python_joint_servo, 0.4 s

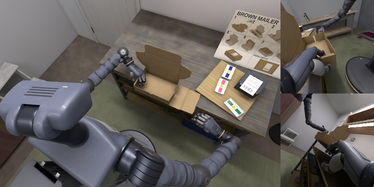R joints 13 39 -3 48 126 -101 -112, 428 -351 759, 17 76 -63, 13 62 77, 40, tips 15 20 124, 21 75 125, 4 76 125, -13 77 122, -27 79 109. L joints 36 18 -27 77 84 -100 -47, 462 87 831, -45 -17 -88, -6 99 -16, 15, tips 17 -41 122, 20 -64 123, 4 -77 125, -13 -71 121, -27 -84 110. Torso joints 670. Base. Camera 94 -258 1722, 32 29 -90, 49 -86 -11
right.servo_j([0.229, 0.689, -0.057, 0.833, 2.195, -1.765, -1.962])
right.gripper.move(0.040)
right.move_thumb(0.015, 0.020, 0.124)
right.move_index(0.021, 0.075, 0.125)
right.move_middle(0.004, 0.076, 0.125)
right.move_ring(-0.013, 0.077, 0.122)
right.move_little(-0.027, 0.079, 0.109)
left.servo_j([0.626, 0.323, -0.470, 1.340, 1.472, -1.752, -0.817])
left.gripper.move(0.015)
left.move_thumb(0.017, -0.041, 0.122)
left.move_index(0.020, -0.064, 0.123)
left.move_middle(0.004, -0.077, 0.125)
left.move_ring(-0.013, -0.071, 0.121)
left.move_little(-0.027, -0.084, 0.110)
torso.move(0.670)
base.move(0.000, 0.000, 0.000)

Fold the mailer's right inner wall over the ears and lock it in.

right.servo_j([0.261, 0.653, -0.123, 0.934, 2.172, -1.660, -1.889])
right.gripper.move(0.044)
right.move_thumb(0.015, 0.018, 0.124)
right.move_index(0.021, 0.076, 0.125)
left.servo_j([0.625, 0.308, -0.474, 1.276, 1.478, -1.754, -0.808])
left.gripper.move(0.001)
left.move_thumb(0.017, -0.050, 0.118)
left.move_index(0.020, -0.065, 0.124)
left.move_ring(-0.013, -0.072, 0.121)
torso.move(0.669)
base.move(0.000, 0.000, -0.001)
